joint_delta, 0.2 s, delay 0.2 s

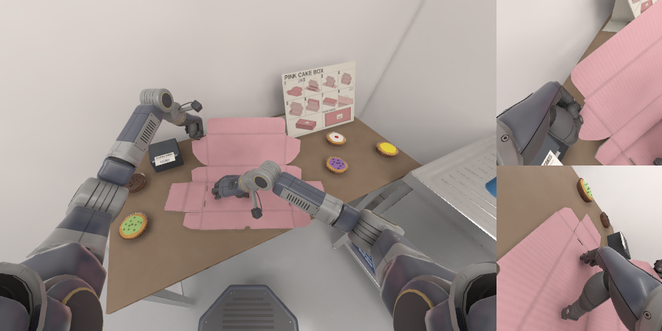R joints 23 45 -80 86 54 -54 -42, 467 63 14, 31 1 -95, 0 100 1, 96, tips 15 -13 122, 21 106 124, 4 106 125, -13 107 122, -28 104 102. L joints 26 65 -48 56 54 -77 7, 652 189 132, -20 -18 -96, -97 20 17, 0, tips 21 -44 80, 18 -48 125, 6 -44 75, -10 -40 66, -22 -39 60. Torso joints 572. Base. Head 0 50. Camera 107 0 629, 64 0 -77, 0 -100 0

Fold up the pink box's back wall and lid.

R553507487549502467514495t504506501i501485504m500500500r500500500 L502498499506499499503500t501500500i500500500m500500500r500500501l500500500 B500500500 E501500
